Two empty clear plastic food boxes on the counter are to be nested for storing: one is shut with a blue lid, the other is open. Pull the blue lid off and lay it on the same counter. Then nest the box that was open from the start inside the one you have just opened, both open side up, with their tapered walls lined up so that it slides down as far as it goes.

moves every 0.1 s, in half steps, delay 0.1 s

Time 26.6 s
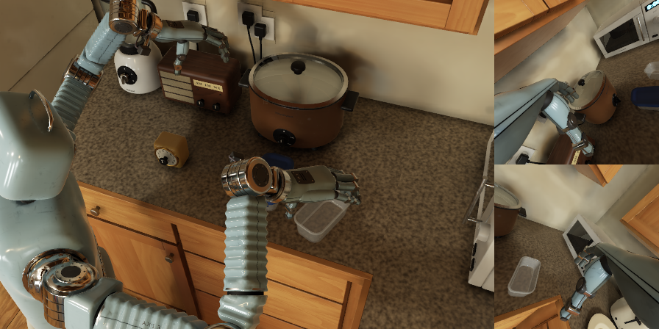C549 R524718407500600500592500538108t516523626i525655627m507655627r489656622l472656603e479706324 L457707515500600500408500462108t516477626i525345627m506345627r489344622l472344603e374717518

hold
Le480482501
Le455458502
L498498499e446446500
Re501502502 Le443440495
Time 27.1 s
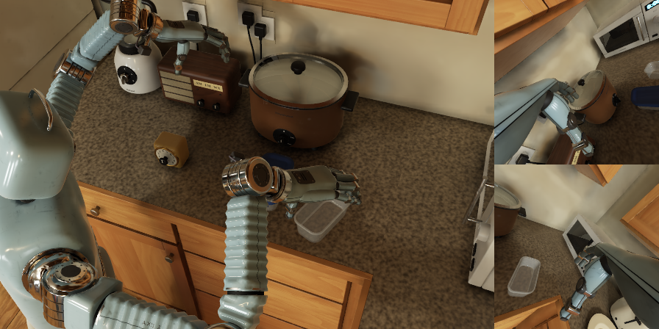C549 R524718407500600500592500538108t516523626i525655627m507655627r489656622l472656603e479706324 L457708515500600500408500462108t516477626i525345627m506345627r489344622l472344603e366709519

Le445436490
Le453436486
Le456440483
Le464442481
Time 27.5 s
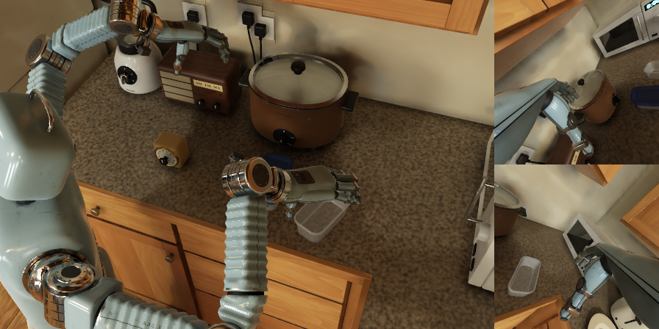C549 R524718407500600500592500538108t516523626i525655627m507655627r489656622l472656603e479706324 L457708515499600500408500462108t516477626i525345627m506345627r489344622l472344603e356695516

Le477460486
hold
hold
R489510505503502510500 L501502498
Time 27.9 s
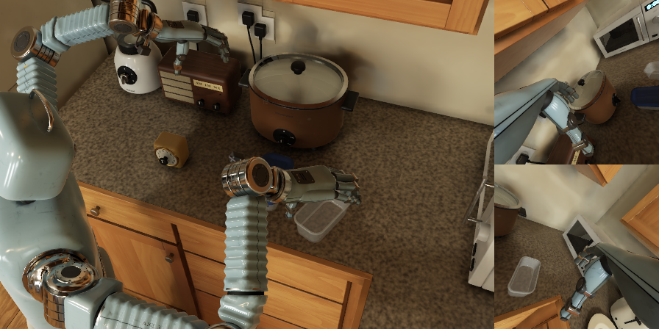C549 R524718407500600500592500538108t516523626i525655627m507655627r489656622l472656603e479706324 L457708515500600500408500462108t516477626i525345627m506345627r489344622l472344603e353690514

R478522512506506521500 L505502495499502498500
R465538524512510534500 L509506489499506498500
R452550536515514548500 L514510484499508498500
R446556538515516554500 L519514478499510498500
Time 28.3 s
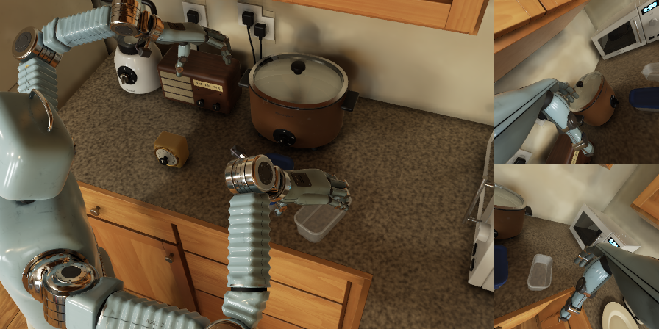C549 R517725411480598507593517534108t516523626i525655627m507655627r489656622l472656603e480708327 L459709513501600500407501464108t516477626i525345627m506345627r489344622l472344603e354691515

R445556534515518554500 L522516473498514499500
R444552530513522555500 L524520468498516499500
R443546528511526555500 L528520465499516496500
R447540525509528554500 L530520465499516496500
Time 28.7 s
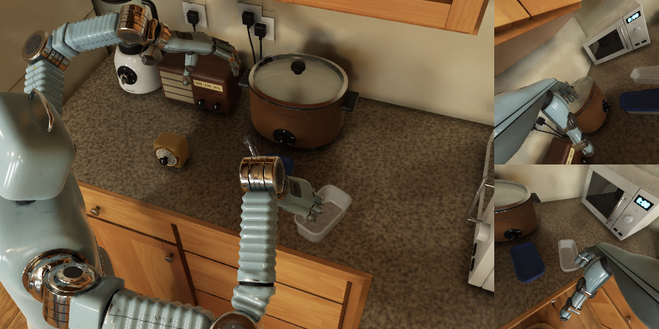C549 R501737421441576526580555522108t516523626i525655627m507655627r489656622l472656603e482717335 L465713506502600498403502476108t516477626i525345627m506345627r489344622l472344603e359697517

R448536521504528553500e501514510 L528522465497516497500
R451532518502530551500e500508506 L528522465497516497500
R453526517501532549500 L528522467498516499500
R455524517499532550500 L528522467499516496500
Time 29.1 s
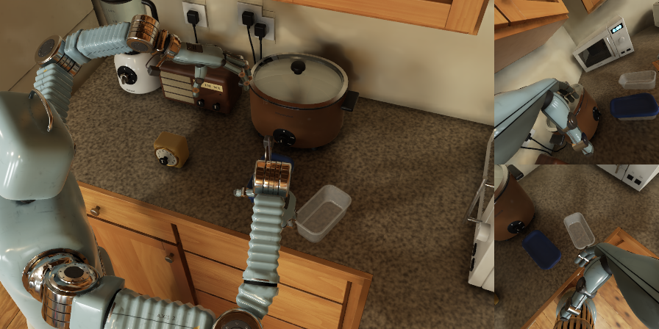C549 R489743426424548544556583507108t516523626i525655627m507655627r489656622l472656603e482721337 L471718498504600496401503488108t516477626i525345627m506345627r489344622l472344603e365702518

R461522515495534549500 L528524467499514496500
R464520514492534548500 L526526468497514497500
R466518513492536548500 L524526468497514497500
R468516513491536548500 L525528470499514498500
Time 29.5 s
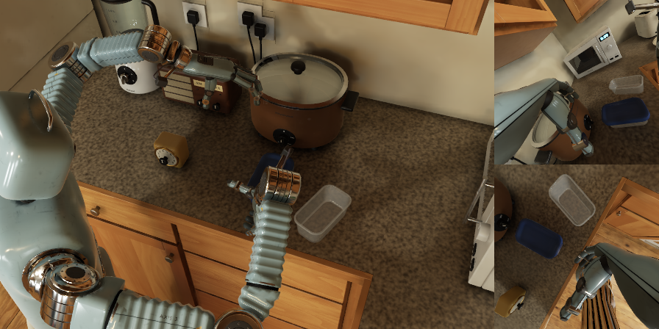C549 R482746430424524561525597494108t516523626i525655627m507655627r489656622l472656603e481726339 L477723492506600494400505498108t516477626i525345627m506345627r489344622l472344603e370707519

R472516512488536547500 L525530470499514498500
R478514510486536545500 L525532470497514497500
R480514512486536545500 L523532471497514497500
R483512513483536544500 L522534473499514496500
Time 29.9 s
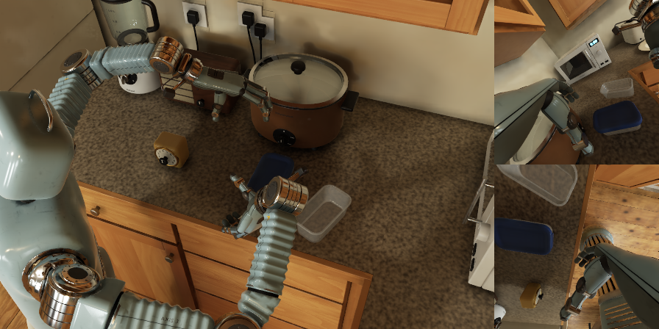C549 R477748434439505579486598483108t516523626i525655627m507655627r489656622l472656603e480732340 L482730485506600493401507509108t516477626i525345627m506345627r489344622l472344603e376713518

R486514510481536545500 L522534473499512498500
R491514511481536543500 L522536473498512499500
R494514510481538543500 L522536473497512497500
R498514509481536543500 L520538476499510496500
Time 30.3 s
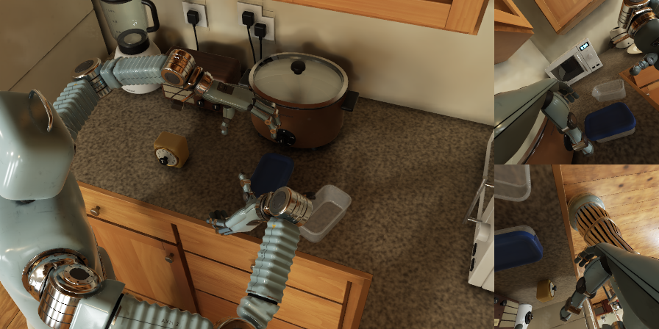C549 R475752437467501594444581480108t516523626i525655627m507655627r489656622l472656603e478737339 L488739479507599490402509520108t516477626i525345627m506345627r489344622l472344603e382721517

R500516508479536543500 L519540478499510498500
R503516510479536543500 L519538478499510498500
R507516510478536541500 L519538478499510498500
R510518508476536542500 L518540476499510498500
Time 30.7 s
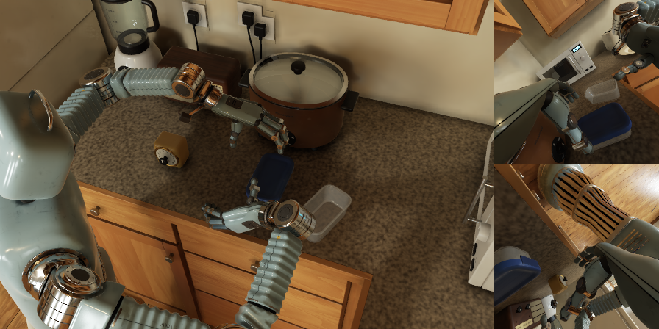C549 R477756440493511599417554488108t516523626i525655627m507655627r489656622l472656603e476741338 L493748474508599489404511527108t516477626i525345627m506345627r489344622l472344603e386727515

R512520507477536544500 L519540478499510498500
R516522506479536543500 L517536479498510499500
R518522505478536541500 L516532481497510497500
R520524505476534542500 L512528484499508498500
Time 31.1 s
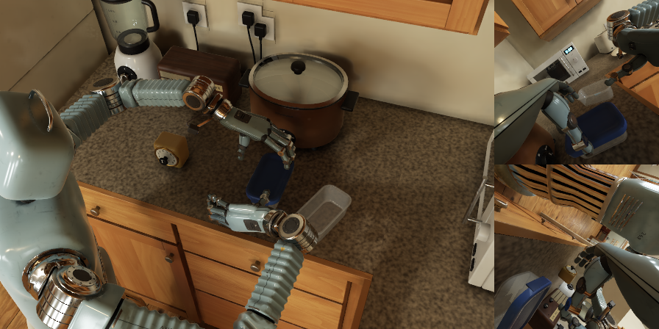C549 R481761441512527596404526505108t516523626i525655627m507655627r489656622l472656603e475743336 L496755470508599488407512534108t516477626i525345627m506345627r489344622l472344603e389732513

R519522507478532539500 L509522487499504498500
R514518506483526530500 L506512492499504498500
R511512501489518520500 L503508495
R504504501494510510500
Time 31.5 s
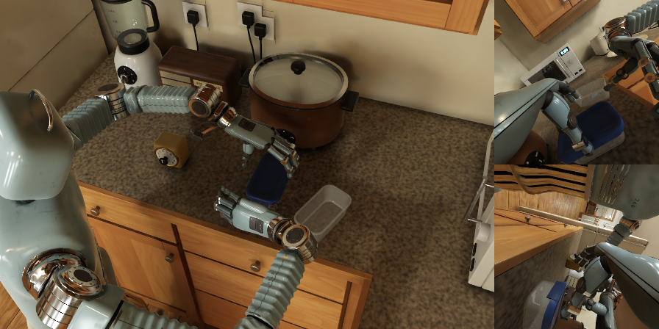C549 R486766442523546586403501525108t516523626i525655627m507655627r489656622l472656603e474745335 L498760467509599487408513538108t516477626i525345627m506345627r489344622l472344603e391736511

hold
hold
R499500498
hold
hold
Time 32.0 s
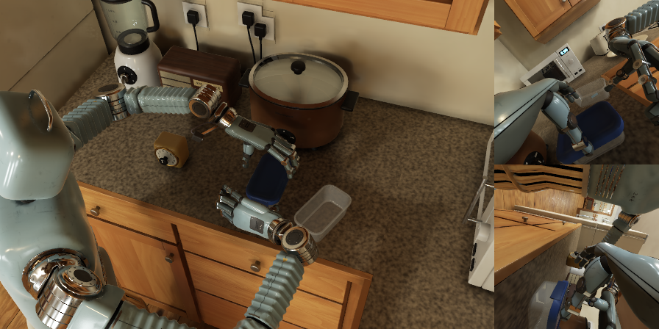C549 R486767442524547585404500527108t516523626i525655627m507655627r489656622l472656603e473745334 L498760467509599487408513538108t516477626i525345627m506345627r489344622l472344603e391736511

R503510512 L498506501
R508522523 L498514501
R514532536 L500526500
R519538545500498500500 L500532500
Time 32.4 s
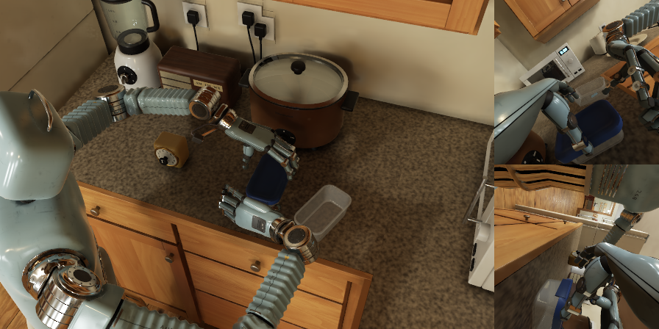C549 R487770445524547585404500527108t516523626i525655627m507655627r489656622l472656603e474746337 L498762467509599487408513538108t516477626i525345627m506345627r489344622l472344603e391736511

R522538548 L498534499
R521532546 L498532501
R519524538 L498528501
R519518532 L500522500
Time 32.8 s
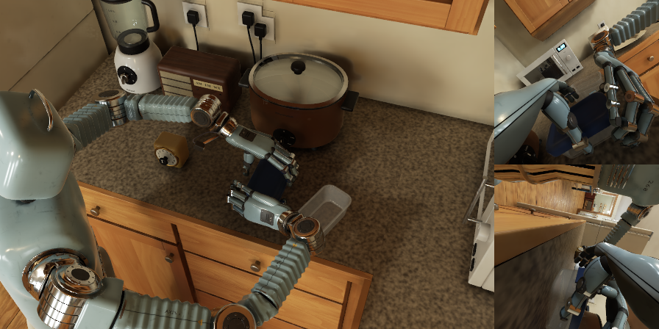C549 R493778457522547585403500525108t516523626i525655627m507655627r489656622l472656603e475748354 L498770467509599487408513538108t516477626i525345627m506345627r489344622l472344603e389741510

R515514525500502500500 L499516498
R512508520 L499512498
R507504510 L499506498
hold
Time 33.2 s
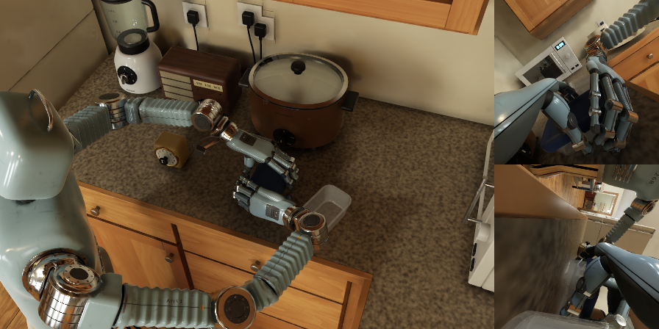C549 R495781461523547585403499526108t516523626i525655627m507655627r489656622l472656603e475747361 L498773467509599487408513538108t516477626i525345627m506345627r489344622l472344603e389742509

hold
hold
Rt501504501i500496500m500492500r499508497l497505495 L498500501
Rt501510503i501490503m500485503r497514493l495504497
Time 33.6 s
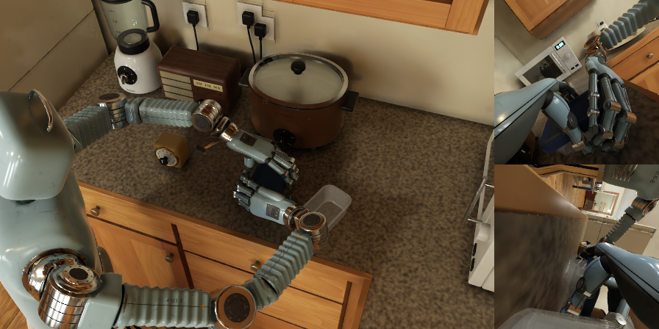C549 R495781461523547585403500526108t516523626i525654627m507654627r488657622l472657602e475747361 L498773467509599487408513538108t516477626i525345627m506345627r489344622l472344603e389742509

Rt501510503i503485505m501485503r497514493l493503497
Rt502518503i505485504m502485501r497512494l494503497
Rt502516502i504484503m502485501r499508496l496503496
Rt502515501i502485502m501486500r499507497l498504495
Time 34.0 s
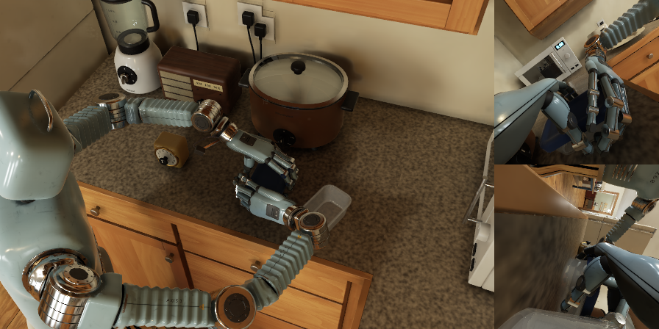C549 R496781461523547585403500526083t518538630i529638632m508636629r485673615l465660599e475747361 L498773467509599487408513538108t516477626i525345627m506345627r489344622l472344603e389742510

Rt502518500i500485501m500486499r500506497l498505494
Rt502518500i499485501m499486499r500505498l497507492
Ri499485501r500505498l497507491
Rm499486499r499505498l498505492
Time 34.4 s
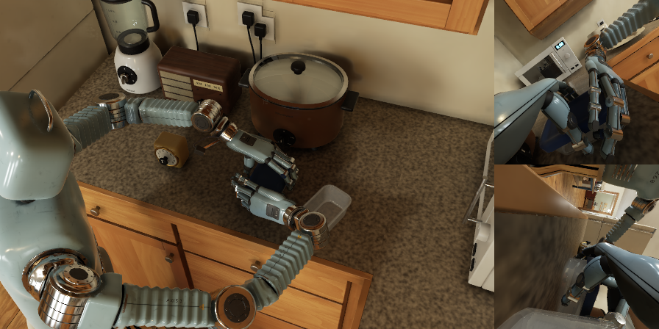C549 R495780461523547585403500526072t519543631i531631633m509632630r485682611l461668590e475747361 L498773467509599487408513538108t516477626i525345627m506345627r489344622l472344603e389742510

Rr499505498l498504493
Rr499505497l498505491
Rr500505497l497506491 Lt500495500i500506500m500506500r500506500l500503503
Lt500491502i500512500m500512500r500512500l500509503
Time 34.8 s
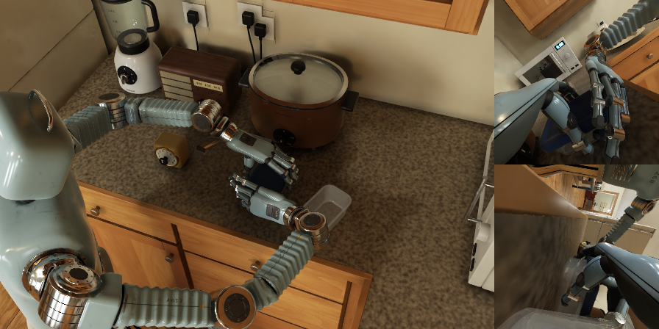C549 R496780461523547585403499526072t519544631i531631633m509632630r484688607l458674579e475747361 L498773467509599487408513538108t516476626i525346627m506346627r489345622l472345604e389742510

Lt500489501i500512500m500512500r500512500
Lt500490500i500512500m500512500r500512500l500511500
Lt500495499i500501500m500499500r500499500l500504499
Lt500497502i500501501m500500501r500501500l500504499
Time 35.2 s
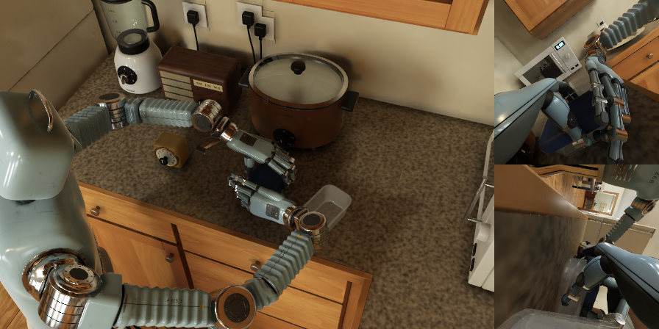C549 R495780461523547585403499526072t519544631i531632633m509632630r484690606l457676576e475747361 L498773467509599487408513538094t516468628i525358627m506357627r489356622l472358606e389742509

Lt500491501i500505502m500502501r500502501
Lt501480502i499513503m500509501r500503501
Lt501478502i499515503r500504501
Li499515502
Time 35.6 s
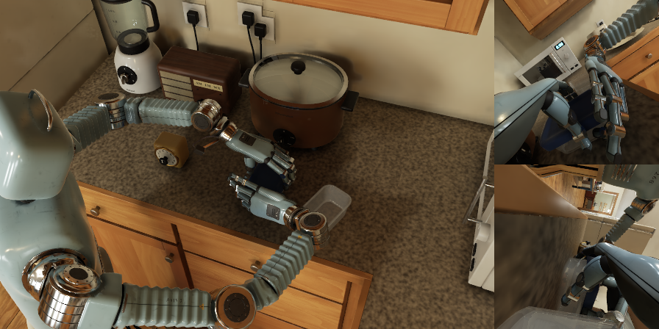C549 R496780461523547585403499526072t520543631i531631633m509632630r484690606l457676576e475747361 L497773467509599487409513538101t516471627i525353627m507352627r489351622l472359606e389742510

Lt501481502i499517502m500512500r500505502
Lm500513501
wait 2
L505492496
L505484496
L503478497
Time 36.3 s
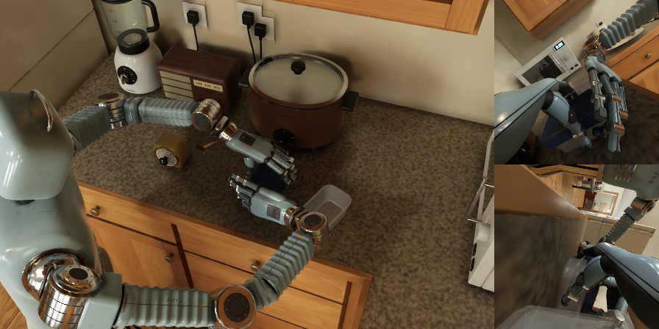C549 R496780461523547585403499526072t520543631i531631633m509632630r484690606l457676576e475747361 L497773467508599487409513539102t516470627i525352627m507351627r489350622l472359606e389742510

L503472497
L503470497
L504478499
L502490501i499520503r500505502
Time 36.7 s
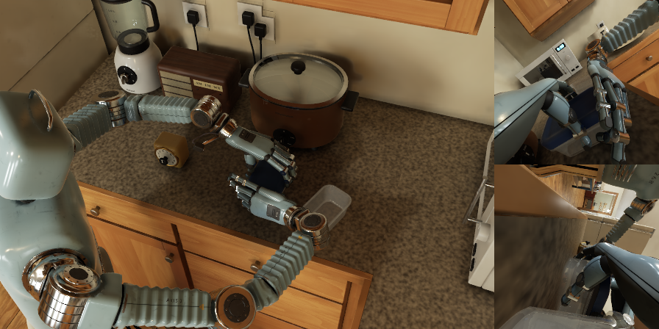C549 R495780461523547585403499526072t520544631i531631633m509632630r484690606l457676576e475747361 L498769467509599487409513538101t517469627i525351626m506350627r488349622l472359606e390740510

hold
hold
L498500501
hold
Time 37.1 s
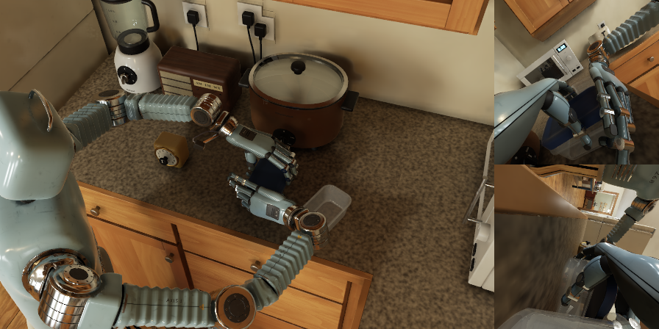C549 R495780461523547585403499526072t520544631i531631633m509632630r484690606l457676576e475747361 L498768467509599487408513538101t517468627i525351626m506350627r488349622l472359606e390740510

hold
Rt500508501i499492501m500493500r500501499
Rt500499500i500500501m500499500r500499500
Rt500499498i500502500m500502500r500499500l500501498 Li499521504r501504501
Rt500496498i501504500m500504500r500500501l500501497
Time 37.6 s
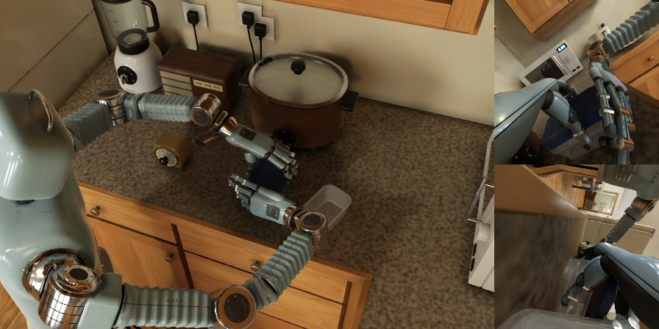C549 R495781461523547585403499526075t520542630i531633634m509633630r484689606l457677576e475747361 L498768467509599487408513538101t517468627i525351626m506350627r488349622l472359606e390740510

Rt499488498i499513499m500516499r501492506l504498504
Rt498482497i497520496m499521498r503481512l509491515
Rt497487498i496522493m498515497r504476513l511486521
Rt498494498i495510495r503484508l510484521
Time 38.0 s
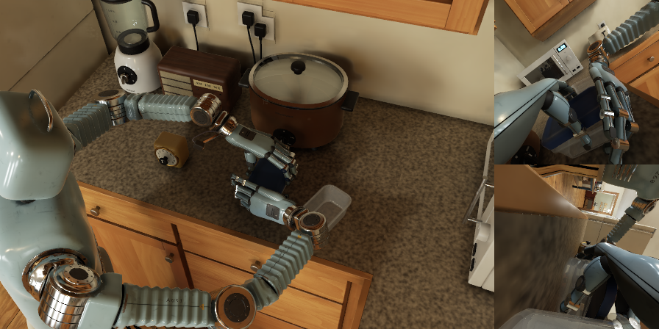C549 R495781461523547585403500526108t518527627i529652630m508653629r487672617l465669588e475747361 L498768467509599487408513538101t517468627i525351626m506350627r489349622l472359606e390740510

Ri496501498r502486505l506490512
Rt500500499r501493502l503496505
Rt500499500i499498500r500491502l502497503
Rt499498500l502495505 Lt499490500r501505501
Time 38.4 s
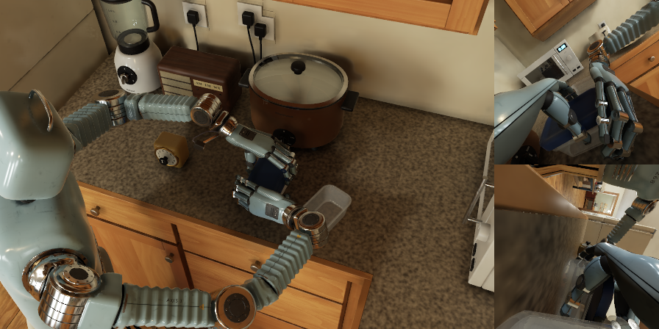C549 R495780461523547585403500526108t517525626i525653628m507653628r489659622l471661598e475747361 L498768467509599487408513537090t517462629i524355628m506354627r489352623l472359606e390740510

Rt499497499r500496500l502494506
Rt499499499r500498500l501493506
Rt500501500l501492507 Lr500503501
Rl501492506
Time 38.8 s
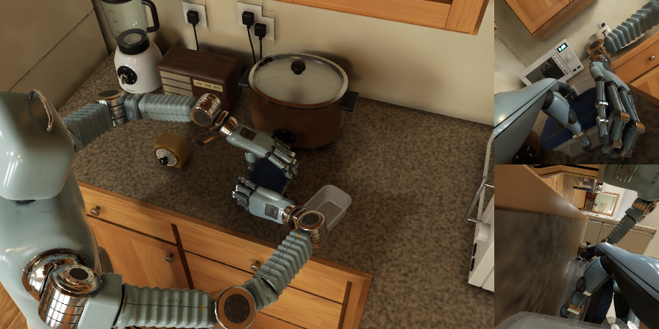C549 R494780461522546586403500525108t516525627i525653628m507653628r488654622l473655603e475747361 L498768467509599487408513537102t516470627i524352627m506351627r489350622l472359605e390740510

hold
hold
Rl500497503
hold
R505500495
